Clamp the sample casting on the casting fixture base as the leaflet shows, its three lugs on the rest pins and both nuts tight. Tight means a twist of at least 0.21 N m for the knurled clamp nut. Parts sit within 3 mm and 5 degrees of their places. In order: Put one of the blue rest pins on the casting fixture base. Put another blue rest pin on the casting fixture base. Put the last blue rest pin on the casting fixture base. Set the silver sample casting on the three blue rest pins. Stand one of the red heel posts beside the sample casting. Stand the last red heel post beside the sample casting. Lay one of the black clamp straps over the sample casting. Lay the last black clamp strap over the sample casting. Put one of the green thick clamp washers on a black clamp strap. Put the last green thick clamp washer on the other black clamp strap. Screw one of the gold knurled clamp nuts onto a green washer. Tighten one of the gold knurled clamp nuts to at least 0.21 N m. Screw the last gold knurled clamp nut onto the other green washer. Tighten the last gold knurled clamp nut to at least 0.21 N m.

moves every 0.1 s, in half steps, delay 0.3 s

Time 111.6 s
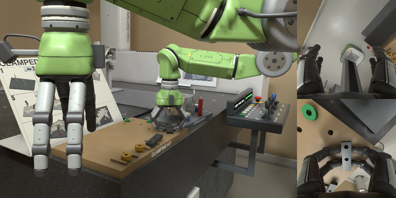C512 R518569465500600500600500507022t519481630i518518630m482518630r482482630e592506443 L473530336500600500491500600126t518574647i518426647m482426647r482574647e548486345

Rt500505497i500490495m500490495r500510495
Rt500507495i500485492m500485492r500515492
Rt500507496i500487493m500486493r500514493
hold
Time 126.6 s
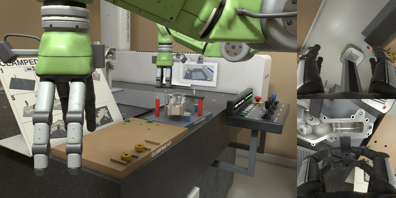C512 R516541513500600499485499401017t519483629i518516630m482516630r482484630e575497466 L473530337500600500491500600126t518574647i518426647m482426647r482574647e548486345

hold
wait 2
R501496497
hold
R501498497
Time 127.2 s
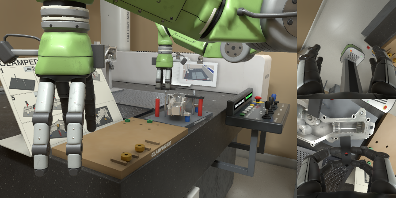C512 R516542513500600499485499401017t519483629i518516630m482516630r482484630e575497466 L473530337500600500491500600126t518574647i518426647m482426647r482574647e548486345

hold
hold
hold
hold
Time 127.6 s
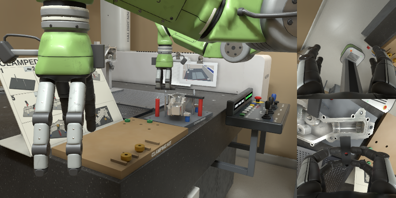C512 R516542512500600499485499401017t519483629i518516630m482516630r482484630e575497466 L473530336500600500491500600126t518574647i518426647m482426647r482574647e548486345

hold
R504498498
R504502498501500497500
R504506500500500496500
R502508499
R502508499
R502508499
R503508501
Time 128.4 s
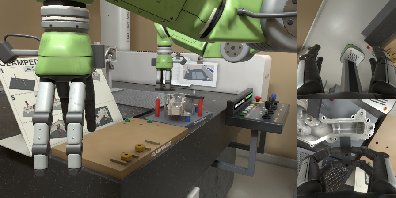C512 R516543512502600499485499401017t519483629i518516630m482516630r482484630e574497466 L473530336500600500491500600126t518574647i518426647m482426647r482574647e548486345

R502508499
R504510498
R504510498
R502508499
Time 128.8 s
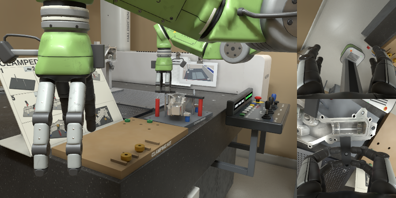C512 R516545512502600499485499401017t519483629i518516630m482516630r482484630e574498466 L473530336500600500491500600126t518574647i518426647m482426647r482574647e548486345

R502508499
R502508499
R502508499
R502508499
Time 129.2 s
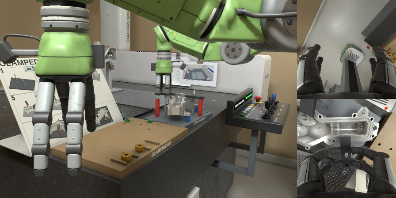C512 R516548512502600499485499401017t519483629i518516630m482516630r482484630e575499466 L473530337500600500491500600126t518574647i518426647m482426647r482574647e548486345

R502508499
R502508499
R502508499
R502506499
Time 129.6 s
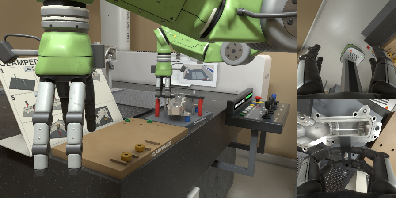C512 R516550512502600499485499401017t519483629i518516630m482516630r482484630e575499466 L473530337500600500491500600126t518574647i518426647m482426647r482574647e548486345

hold
hold
hold
hold
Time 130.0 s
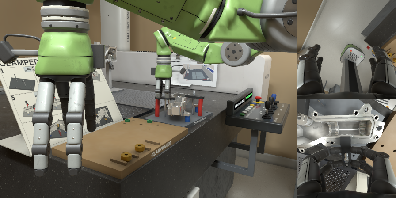C512 R516552512502600499485500401017t519483629i518516630m482516630r482484630e575500466 L473530336500600500491500600126t518574647i518426647m482426647r482574647e548486345

R502500499
hold
R504502498
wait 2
R502500499t500505498i500490496m500490495r500512494
Rt500502500i500497499m500496499r500504499
Rt500499500i500501500m500501500r500499500
Rt500499500
Rt500498500i500502500m500502500r500498500
Rt500497500i500502500m500502500r500498500
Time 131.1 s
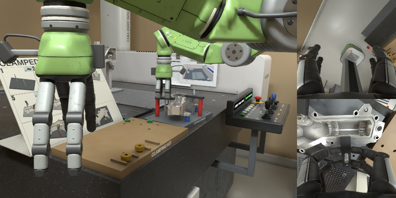C512 R516552512502600499485500401020t519482630i518517630m482518630r482482630e575500465 L473530336500600500491500600126t518574647i518426647m482426647r482574647e548486345

R502498499t500494500i500506500m500505500r500494500
Rt500496500m500505500
Rr500496500
Ri500502500
R502488499
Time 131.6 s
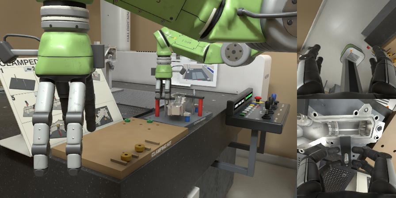C512 R516552512502600499485499401028t519477630i518521630m482521630r482479630e575500465 L473530337500600500491500600126t518574647i518426647m482426647r482574647e548486345

R502476499t499502500i500499500m500499500r500501500
R491460493
R474448481
R455468467501502502500
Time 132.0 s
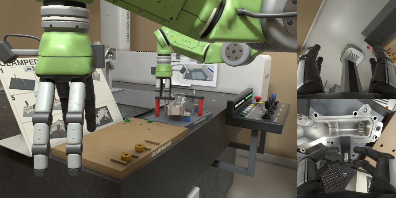C512 R516550512502600499485499401032t519476630i518523630m482524630r482476630e575500465 L473530336500600500491500600126t518574647i518426647m482426647r482574647e548486345

R439504450
R442526436
R453532427501500502500
R468540427
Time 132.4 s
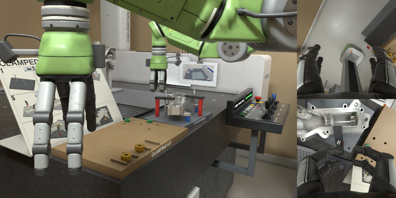C512 R508543507501600500484500401029t518478630i518522630m482523630r482477630e571497465 L473530336500600500491500600126t518574647i518426647m482426647r482574647e548486345

R482550434
R491552454
R496546476e506506489
R500534491
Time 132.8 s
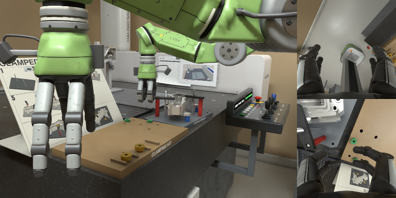C512 R499552492501600500484500401029t518478630i518522630m482523630r482477630e567499459 L473530336500600500491500600126t518574647i518426647m482426647r482574647e548486345

R501524497
R502514499
hold
R503498501501502502500
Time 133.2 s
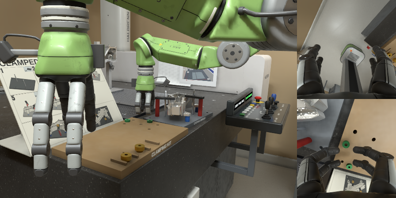C512 R497561487501600500484500401029t518478630i518522630m482523630r482477630e568501456 L473530336500600500491500600126t518574647i518426647m482426647r482574647e548486345

R503498501
hold
hold
hold
